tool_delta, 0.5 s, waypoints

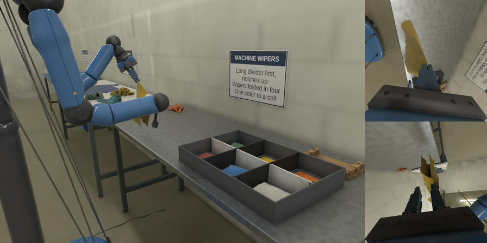R -170 302 1263, -30 31 90, -95 0 -32, 26. L -255 186 1433, 46 89 3, 83 -44 35, 2. Base. Camera 512, -1 29 96, 100 5 0

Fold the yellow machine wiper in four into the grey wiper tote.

R500500500 L500500500500500500498 B500500500
